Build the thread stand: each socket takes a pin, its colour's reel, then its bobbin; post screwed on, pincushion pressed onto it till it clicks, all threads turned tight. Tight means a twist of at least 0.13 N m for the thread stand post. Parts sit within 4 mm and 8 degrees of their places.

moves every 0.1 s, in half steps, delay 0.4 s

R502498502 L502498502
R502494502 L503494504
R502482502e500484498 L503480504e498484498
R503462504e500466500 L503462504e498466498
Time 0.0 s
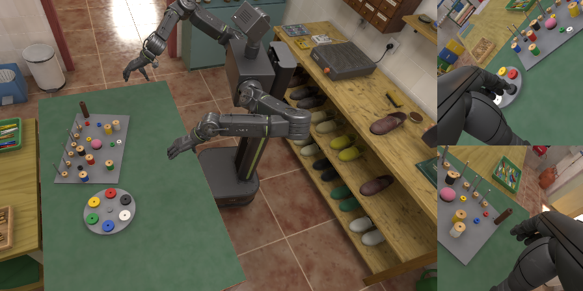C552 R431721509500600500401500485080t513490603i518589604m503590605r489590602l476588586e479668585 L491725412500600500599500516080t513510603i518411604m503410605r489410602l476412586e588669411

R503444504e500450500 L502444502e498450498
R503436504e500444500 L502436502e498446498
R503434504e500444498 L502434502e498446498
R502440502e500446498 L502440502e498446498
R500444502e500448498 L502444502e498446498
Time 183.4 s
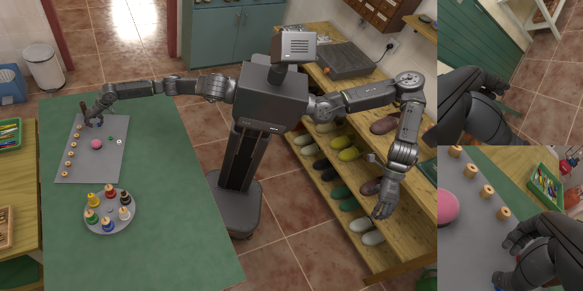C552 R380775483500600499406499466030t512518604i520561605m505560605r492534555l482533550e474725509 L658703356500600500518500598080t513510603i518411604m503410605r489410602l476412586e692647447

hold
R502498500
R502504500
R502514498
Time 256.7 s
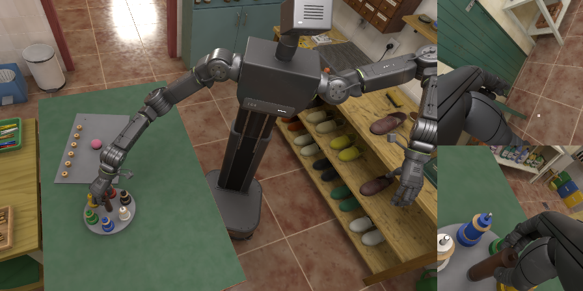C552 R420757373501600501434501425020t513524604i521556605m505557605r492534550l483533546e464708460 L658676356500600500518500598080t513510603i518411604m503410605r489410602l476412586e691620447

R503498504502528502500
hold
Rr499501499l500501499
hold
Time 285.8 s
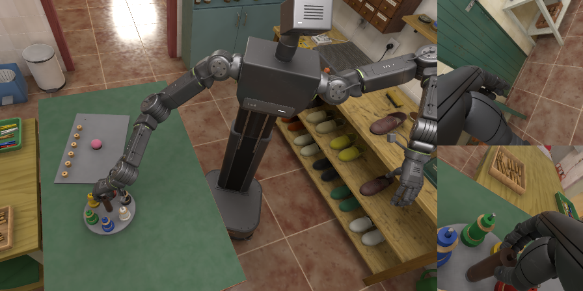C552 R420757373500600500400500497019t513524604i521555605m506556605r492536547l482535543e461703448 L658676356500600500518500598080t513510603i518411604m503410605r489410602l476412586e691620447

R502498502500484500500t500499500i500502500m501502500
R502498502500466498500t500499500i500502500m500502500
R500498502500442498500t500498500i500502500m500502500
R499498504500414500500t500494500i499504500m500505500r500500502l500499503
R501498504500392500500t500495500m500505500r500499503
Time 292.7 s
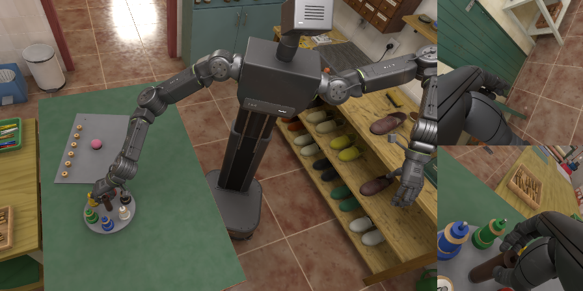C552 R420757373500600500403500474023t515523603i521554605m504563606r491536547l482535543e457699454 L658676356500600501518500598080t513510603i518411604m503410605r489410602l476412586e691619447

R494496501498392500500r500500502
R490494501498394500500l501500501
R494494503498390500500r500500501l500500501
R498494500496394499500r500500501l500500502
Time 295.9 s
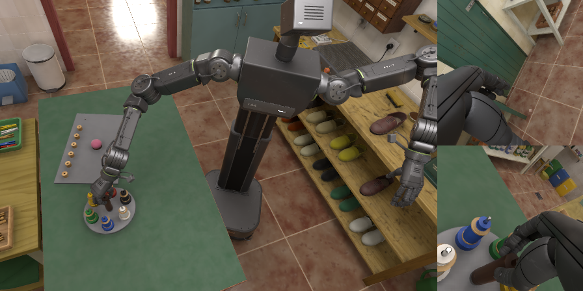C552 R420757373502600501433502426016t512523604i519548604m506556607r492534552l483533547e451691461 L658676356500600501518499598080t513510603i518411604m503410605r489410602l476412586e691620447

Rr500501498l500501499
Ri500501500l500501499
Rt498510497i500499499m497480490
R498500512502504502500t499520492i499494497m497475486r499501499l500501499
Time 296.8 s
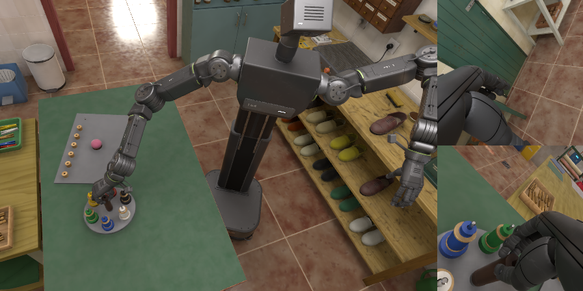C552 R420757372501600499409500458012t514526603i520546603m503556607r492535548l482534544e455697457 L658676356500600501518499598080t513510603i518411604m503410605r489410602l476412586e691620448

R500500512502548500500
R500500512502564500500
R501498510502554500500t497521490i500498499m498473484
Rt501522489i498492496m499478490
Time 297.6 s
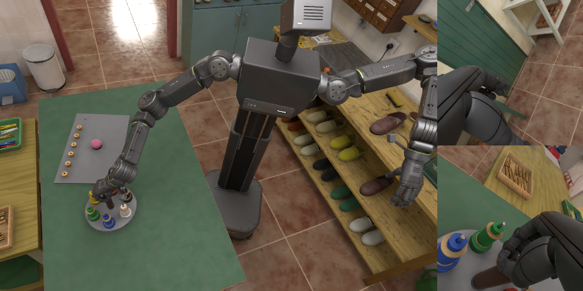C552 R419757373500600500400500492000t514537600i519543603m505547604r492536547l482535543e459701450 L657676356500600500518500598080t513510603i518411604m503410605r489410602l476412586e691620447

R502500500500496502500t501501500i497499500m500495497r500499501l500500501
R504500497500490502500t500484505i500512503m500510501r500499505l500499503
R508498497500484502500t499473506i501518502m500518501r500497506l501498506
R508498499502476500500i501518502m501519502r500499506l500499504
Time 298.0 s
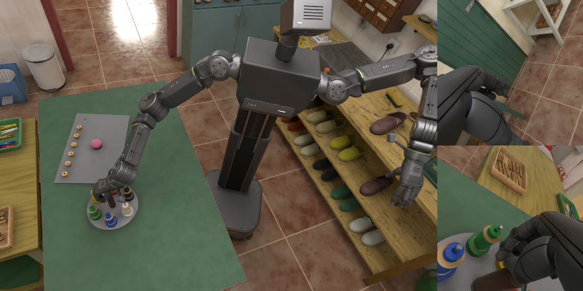C552 R419757373500600500400500496000t514543598i521539602m505544604r492536547l482535543e460701449 L657676356500600500518500598080t513510603i518411604m503410605r489410602l476412586e691620447

R510498499502468500500t500484502i499514500
R510500503500460500500m500505500r500501502l500500501
R513498504500456500500l500500501
R513500506500454500500t500499500i500501500l500500501
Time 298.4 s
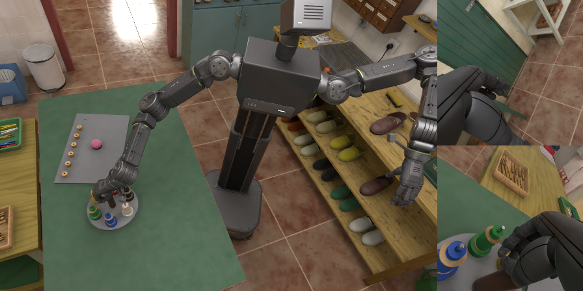C552 R420757372499600500400499491007t513531602i521550605m505552605r492534551l482533546e460701449 L658676356500600500518500598080t513510603i518411604m503410605r489410602l476412586e691620447

R515498506500454500500l500500501
R513498508500454498500
R512498510500454498500
R506498513500454498500e476462532
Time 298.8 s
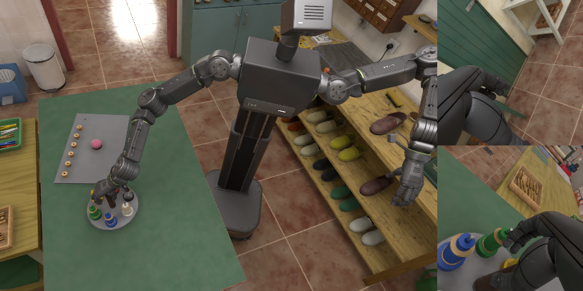C552 R421757372499600500404499473035t513516604i520563605m505563605r492534555l482533548e458700454 L658676356500600500518500598080t513510603i518411604m503410605r489410602l476412586e691620447

R504498516500452500500
R497498519500452500500
R493500519500454500500
R488500518500454498500
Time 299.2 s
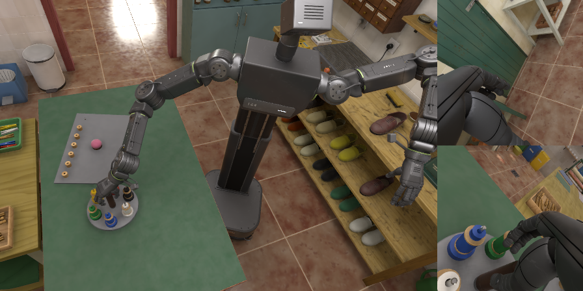C552 R424757373499600500416500445036t513515604i520563605m505564605r492534555l482533550e454696460 L658676356500600500518500598080t513510603i518411604m503410605r489410602l476412586e691620447

R488500516500454498500
R488498512500458500500
R489496510500464500500
hold
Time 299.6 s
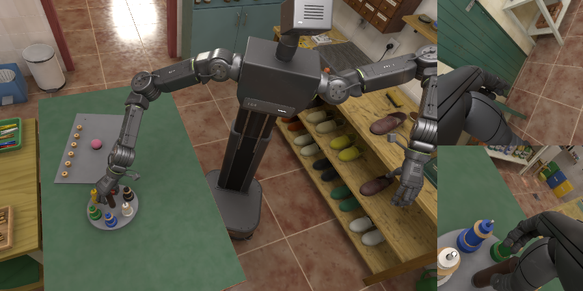C552 R424757376499600500435500424036t513515604i520563605m505564605r492534555l482533550e451689464 L658676356500600500518500598080t513510603i518411604m503410605r489410602l476412586e691620447

R497498505500490500500
R500498502
hold
hold
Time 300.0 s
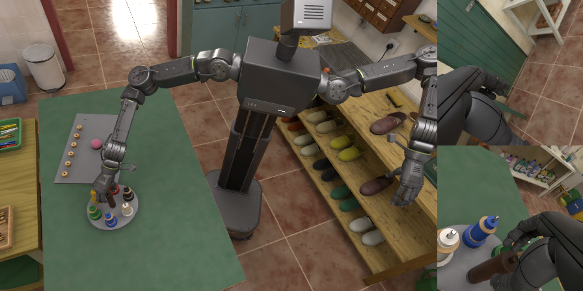C552 R422757378499600500457500410036t513515604i520563605m505564605r492534555l482533550e448684466 L658676356500600500518500598080t513510603i518411604m503410605r489410602l476412586e691620447

R502498502498502500500t500505500i500495500m500495500
R500498502498504500500
R500498502500506500500t500505500i500495500m500495500
R500498502500506500500t500504500i500495500m500495500
R502500502500508500500t500504500i500495500m500495500
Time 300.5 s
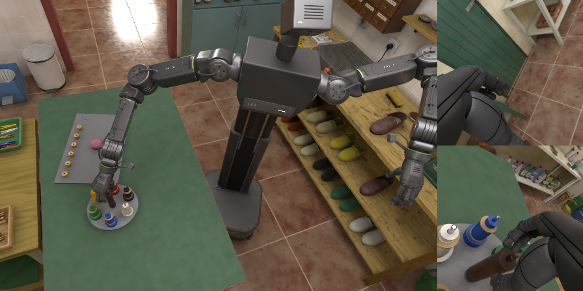C552 R421757378499600500461500408036t513515604i520563605m505563605r492534555l482533550e448683466 L658676356500600500518500598080t513510603i518411604m503410605r489410602l476412586e691620447

R502500502500510500500t500499500i500495500m500495500
R502500502500512500500t500503499i500499499m500499499
R500500502500516500500t501510497i499496498m500497498r500500499l501500499
R503500504500530500500t502517495i499494498m500494497r500500497l501500498
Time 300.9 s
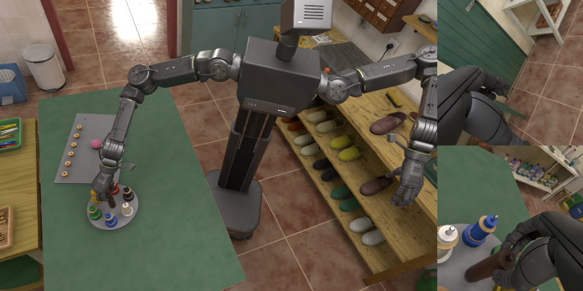C552 R421756378499600500458500409023t513520605i520557605m505557605r492534555l482533550e448683466 L658676356500600500518500598080t513510603i518411604m503410605r489410602l476412586e691620447

R502498502500546500500t502518495i499492498m500492497
R500498502498558500500l500500498
R500498502498560500500t504516496m499491497r500500498l500500498
R500498502498544502500t506516496r500500498
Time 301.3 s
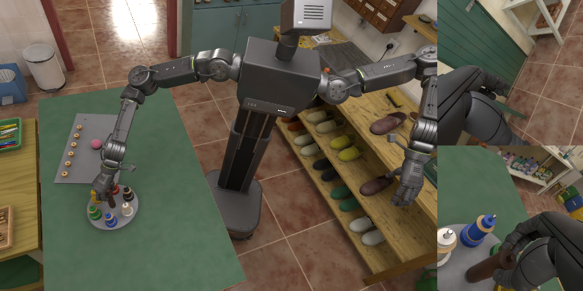C552 R421757378499600500452500412022t512521604i520555605m505556605r492534555l482533549e448684466 L658676356500600500518500598080t513510603i518411604m503410605r489410602l476412586e691620447

R500496502500524502500t508516496r500500498l501501498
R500498502
Rt509516495i498492498r500500498l500500498
hold
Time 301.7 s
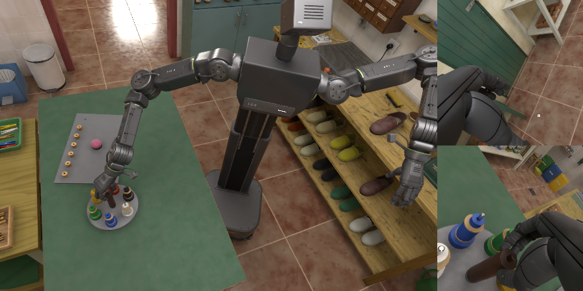C552 R421757378500600500426500433019t508523604i521555605m505556605r492534551l482533546e450689465 L658676356500600500518500598080t513510603i518411604m503410605r489410602l476412586e691620447

Rt509520494i497489497m500492497r499501498l500501499
R502498500500504500500t510528488i497484494m500487494
R502498500500506500500t510529487l500501499
R502498500500510498500t511531486i497482493m500485493r500501499
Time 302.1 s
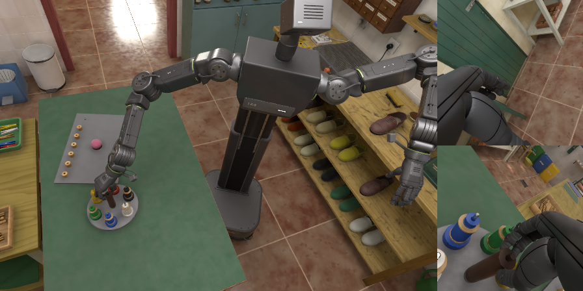C552 R421757378499600500422499438019t509523604i521555605m504554605r492534549l482533544e451691465 L658676356500600500518500598080t513510603i518411604m503410605r489410602l476412586e691620447

R502498500500510500500
R502498500500514500500
R502498500500518500500
R502498500500526500500t513531486
R502498500500532500500
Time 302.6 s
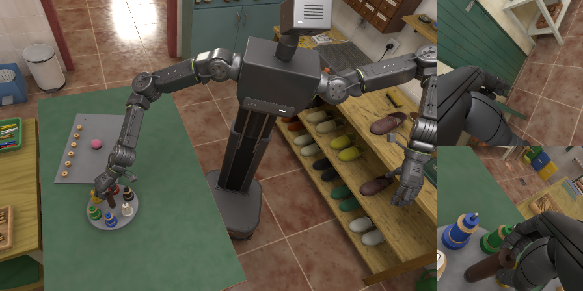C552 R421757378499600500420499440018t509524604i521555605m505554605r491535548l482535543e452691464 L658676356500600500518500598080t513510603i518411604m503410605r489410602l476412586e691620447

R502498502500536500500t515532485
R502498502498536500500
R502498502498526500500t517532485m499484493
R502498502500516500500
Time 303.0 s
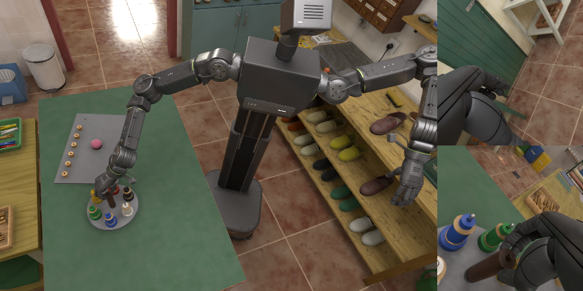C552 R421757378499600500415500448017t508524604i521554605m505554605r492536547l482535543e453693463 L658676356500600500518500598080t513510603i518411604m503410605r489410602l476412586e691620447

Rt519532485
hold
Rt519532484i496483493
Rt514525490i497487495m498488495
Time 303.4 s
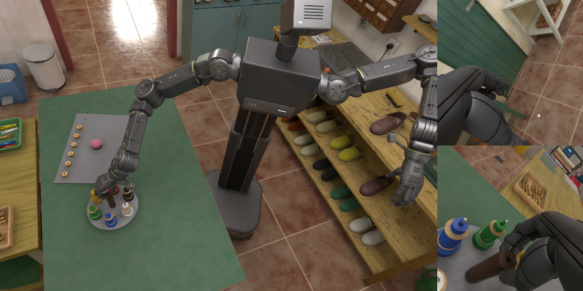C552 R421757378499600500406499465017t506524603i521553605m506554605r492536547l482535543e455696460 L658676356500600500518500598080t513510603i518411604m503410605r489410602l476412586e691620447

Rt506509499i499495499m499496499
Rt500499500i501500500m501501500
Rt500499500i500501500m501502500
Rt501498500i500502500m501502500
Rt501498500i500502500m500502500
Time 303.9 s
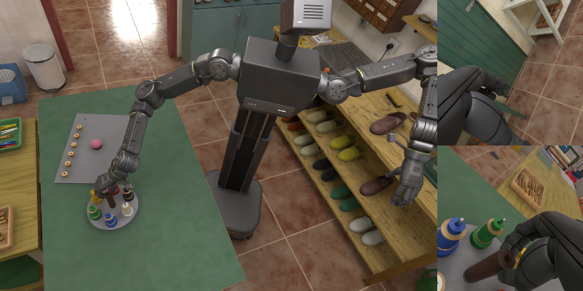C552 R421757378499600500406499467017t507524604i520554605m505553605r492536547l482535543e455697460 L658676356500600500518500598080t513510603i518411604m503410605r489410602l476412586e691620447

Rt502494500i500505500m500505500r500500501l500500501
Rt504493500i500507500m500508499r500499504l501498502
Rt504495500i499505500m499507499r500499503l500498504
Rt504498500m499503500r500499505l500499503
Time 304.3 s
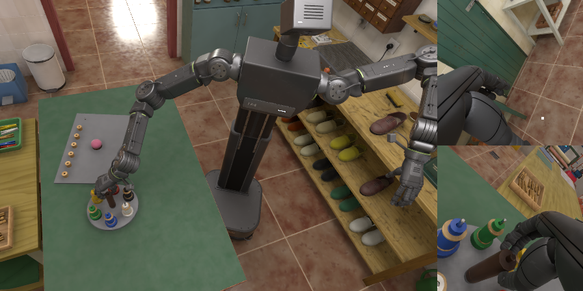C552 R421757378499600500405499467022t506521604i521556605m506556605r492536547l482535543e455697460 L658676356500600500518500598080t513510603i518411604m503410605r489410602l476412586e692620447

hold
Rr500500504l500500501
Rr500500502l500500501
Rl500500501
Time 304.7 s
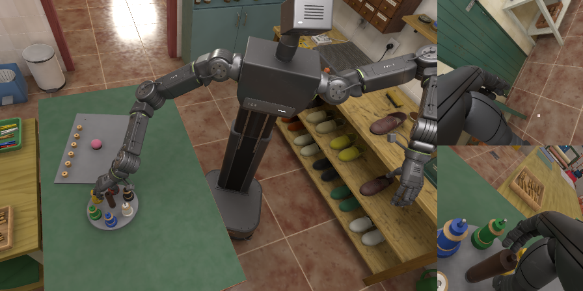C552 R421757378499600500405499468036t510515604i520563605m506564605r492534551l482533546e455697460 L658676356500600500518500598080t513510603i518411604m503410605r489410602l476412586e692620447

Rr500500501l501500501
Rl501500501
Rl500500501
Rl500500502e516522502
R500498500e536552501
Re558576498
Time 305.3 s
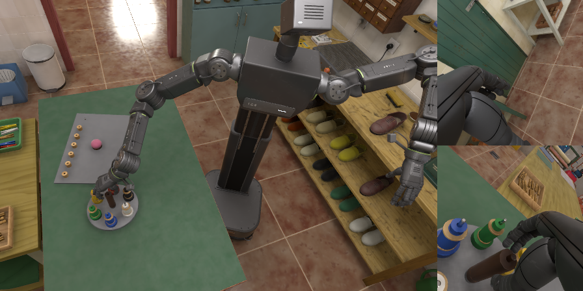C552 R421757378499600500405499468036t512514604i520563605m505564605r492534555l482533548e455697460 L658676356500600500518500598080t513510603i518411604m503410605r489410602l476412586e691620447

Re574584491
Re582582482
Re589576471
Re593568460
R501500504e598558450
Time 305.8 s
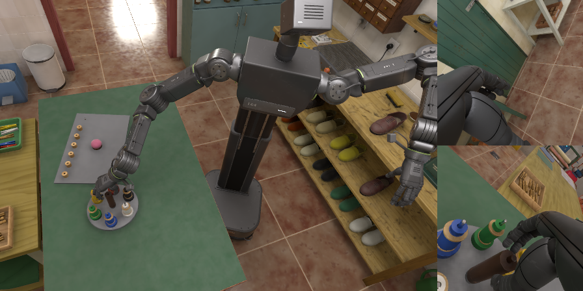C552 R421756377500600500405500467036t512514604i520563605m505564605r492534556l482533550e460704460 L658676356500600500518500598080t513510603i518411604m503410605r489410602l476412586e691620447

Re588544449
hold
hold
hold
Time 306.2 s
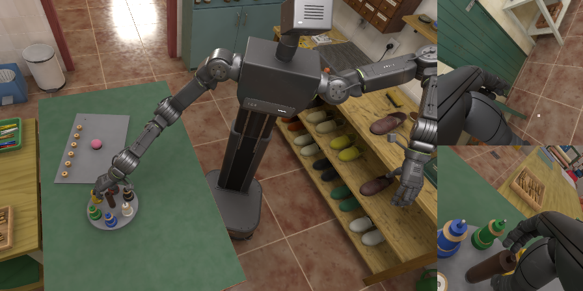C552 R421756378500600500405500467036t512514604i520563605m505564605r492534556l482533550e474717455 L658676356500600500518500598080t513510603i518411604m503410605r489410602l476412586e691620447

hold
hold
R500480502t500499500i500502500m500501500
R497464507t500493500i500508500m500507500
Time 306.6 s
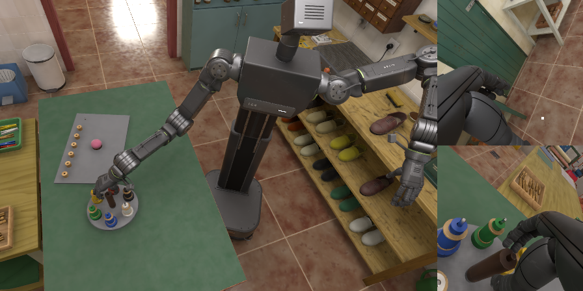C552 R422757378500600500405500468036t512514604i520563605m505564605r492534556l482533550e485722449 L658676356500600500518500598080t513510603i518411604m503410605r489410602l476412586e691620447

R480460527t500488500i500513500m500512500
R459472552500498500500
R438496578
R427514593
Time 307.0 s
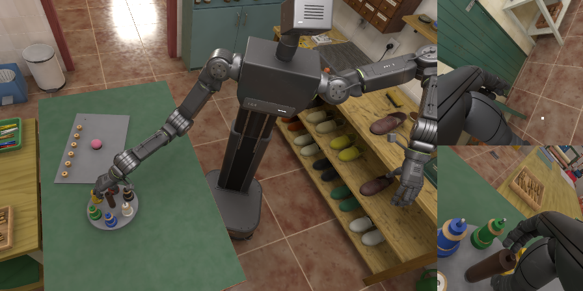C552 R421756378499600500405500468037t512514604i520563605m505564605r492534556l482533550e485722449 L658676356500600500518500598080t513510603i518411604m503410605r489410602l476412586e691620447

R423526600500498500500
R426530604
R432532605500498500500
R439532610500498500500
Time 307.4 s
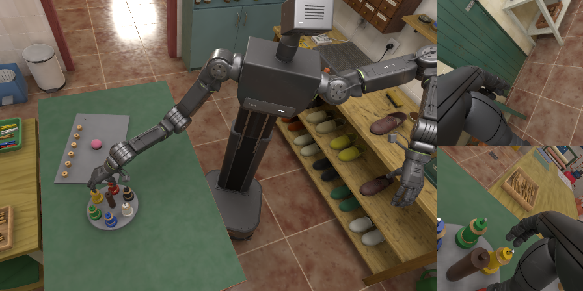C552 R418751383499600500406499467059t512504604i520576605m505575605r492534556l482533550e482721453 L658676356500600501518500598080t513510603i518411604m503410605r489410602l476412586e691620447

R448532613500498500500
R452532616500498500500
R456532617500498502500
R461532619500498502500
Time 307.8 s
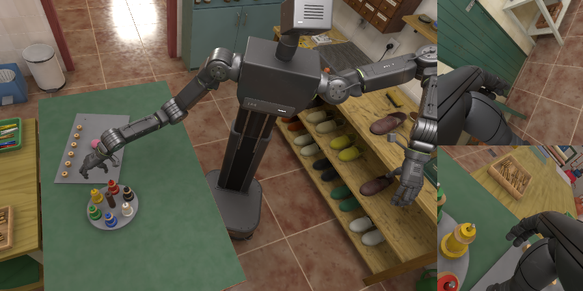C552 R403756402500600500406500466061t512503604i520576605m505576605r492534556l482533550e478720464 L658676356500600500518500598080t513510603i518411604m503410605r489410602l476412586e691620447

R465532620500498502500
R467532620500498500500
R470530615500498500500
R475526607
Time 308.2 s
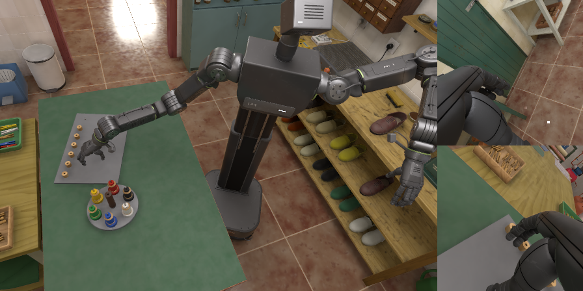C552 R395762422500600500407500464061t512503604i520576605m505576605r492534556l482533550e477718475 L658676356500600500518500598080t513510603i518411604m503410605r489410602l476412586e692620447

R482520585
R487516563
R493510535
hold
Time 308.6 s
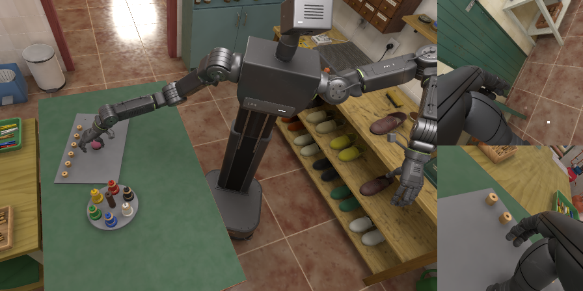C552 R389768442500600499407500463061t512503604i520576605m505576605r492534556l482533550e476715485 L658676356500600500518500598080t513510603i518411604m503410605r489410602l476412586e692620447

R501500504
hold
hold
R502512500
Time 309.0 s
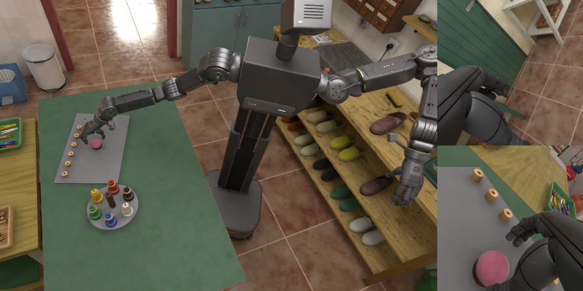C552 R386771454500600499407500463061t512503604i520576605m505576605r492534556l482533550e476713489 L658676356500600500518500598080t513510603i518411604m503410605r489410602l476412586e692620447

R500526498
R500538498
R500542498500498500500
R502540500
R502534500
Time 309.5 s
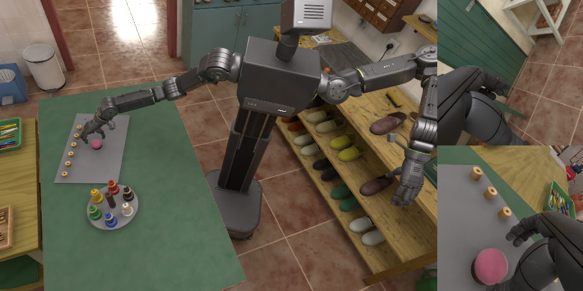C552 R386771455500600500407500463061t512503604i520576605m505576605r492534556l482533550e476713490 L658676356500600500518500598080t513510603i518411604m503410605r489410602l476412586e692620447

R500522502
R500510502
hold
hold
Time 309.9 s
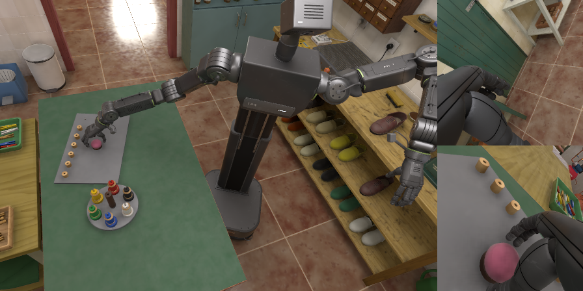C552 R386778454500600500407500462061t512503604i520576605m505576605r492534556l482533550e475714486 L658676356500600500518500598080t513510603i518411604m503410605r489410602l476412586e692620447

Rt500505500i500497500m500497500
Rt500507500i500495500m500495500
Rt500507500i500495500m500495500
Rt500506500i500495500m500495500
Rt500506500i500495500m500495500
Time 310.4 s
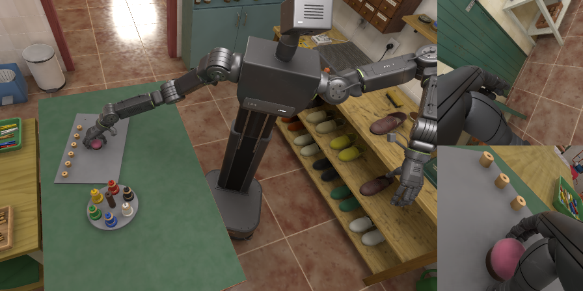C552 R386781454500600500408500462061t512503604i520576605m505576605r492534556l482533550e474714485 L658676356500600500518500598080t513510603i518411604m503410605r489410602l476412586e692620447

Ri500495500m500495500
Rt500504500i500495500m500495500
Ri500495500m500495500
Rt501500500i500499500m500499500
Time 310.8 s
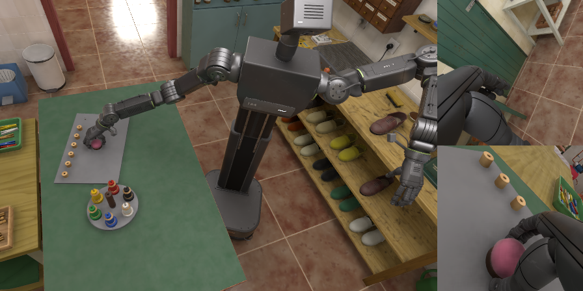C552 R386781454500600500408500462046t512511604i520570605m505570605r492534556l482533550e475714485 L658676356500600500518500598080t513510603i518411604m503410605r489410602l476412586e692620447

Rt501512499i499496500m500496499r500500499l500500499
Rt502524495i499490498m500491497r500500497l500500498
Rt502530491i499486497m500487496l501500498
R500496500t502528492i499485497m500486496l501500498
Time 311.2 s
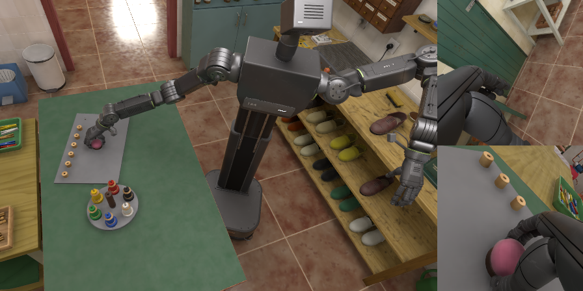C552 R386781454500600500408500462040t512513604i520565605m505565605r492534556l482533550e475714485 L658676356500600500518500598080t513510603i518411604m503410605r489410602l476412586e692620447

R501482496500498500500t502529491i498484497m500484495r500500498l501500498
R506464487500496500500t502528491r500500498
R517452461500490500500m499484495r500500498l500500498
R527446435500484500500
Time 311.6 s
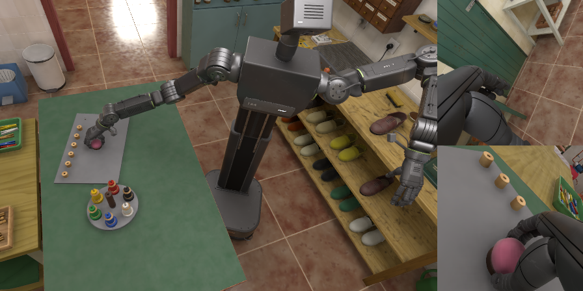C552 R386781454500600500408500462036t513516604i520565605m505565605r492534553l482533548e475714485 L658676356500600500518500598080t513510603i518411604m503410605r489410602l476412586e692620447

R537446410500478500500r500500498l500500498
R542448397500476500500
R545452388500474498500
R544452387500474498500r500501498l500501499
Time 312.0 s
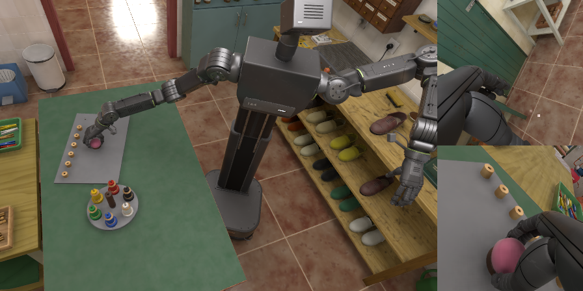C552 R387776452500600500408500460036t512516604i520565605m505565605r492534551l483533546e475714487 L658676356500600500518500598080t513510603i518411604m503410605r489410602l476412586e692620447

R544452387500476498500
R544450387498476500500
R545452388498476500500
R547450388498476498500
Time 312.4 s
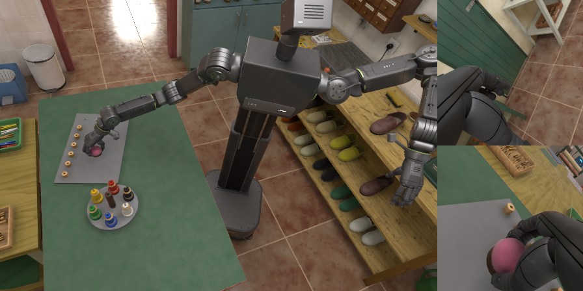C552 R394767433500600501416500446036t512516604i520565605m505565605r492534549l482533544e476715486 L658676356500600500518500598080t513510603i518411604m503410605r489410602l476412586e692620447

R545450388500476498500
R545450388500474498500r499501499l500501499
R545452388500474500500
R545452390498476500500
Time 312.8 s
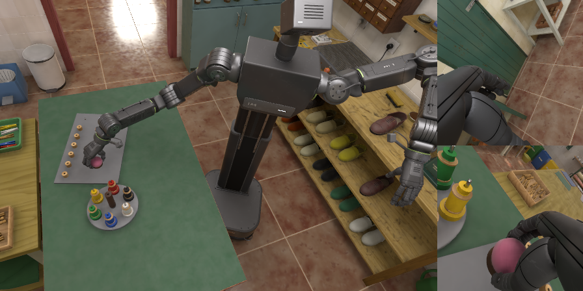C552 R402758413500600500424500435036t512516604i520565605m505565605r492535548l482534544e474715480 L658676356500600500518500598080t513510603i518411604m503410605r489410602l476412586e691620447

R541458395498476500500
R539468405498478500500
R528488429500480498500
R521504452500484498500
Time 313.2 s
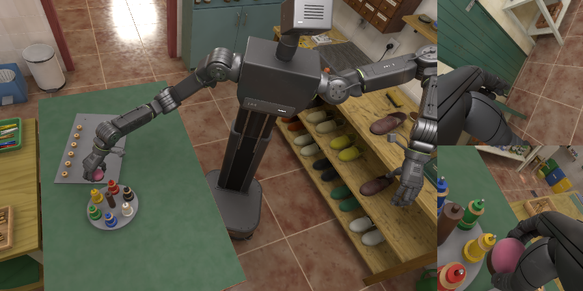C552 R409750393500600501435501424036t512516604i520565605m505565605r491535547l482535543e470714471 L658676356500600500518500598080t513510603i518411604m503410605r489410602l476412586e691620447

R511510476
hold
R500502500498498500500
hold
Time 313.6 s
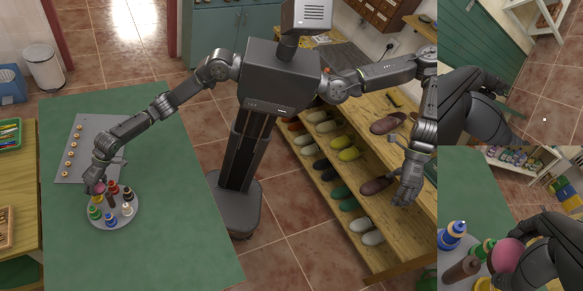C552 R415746378500600501445501417036t512516604i520565605m505565605r491536547l482535543e468712460 L658676356500600500518500598080t513510603i518411604m503410605r489410602l476412586e691620447

hold
R514502510
R527506516498500498500
R535510519
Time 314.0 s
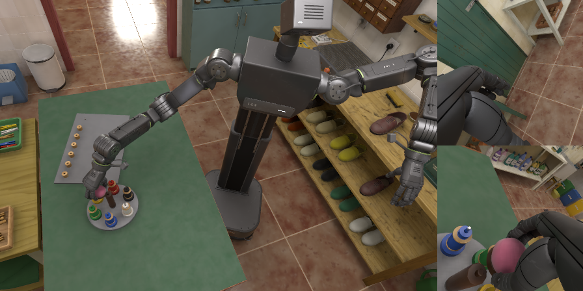C552 R416747375500600501447501415036t512516604i520565605m505565605r491536547l482535543e468712457 L658676356500600500518500598080t513510603i518411604m503410605r489410602l476412586e691620447

R531512518497500496500
R520514511
R509516505
R502518502
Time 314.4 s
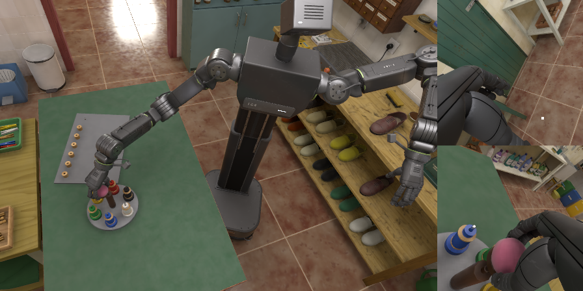C552 R418748377501600500448500415036t512516604i520565605m505565605r491536547l482535543e468713459 L658676356500600500518500598080t513510603i518411604m503410605r489410602l476412586e691620447

R500518502
R500518502
R501518504
R501522504
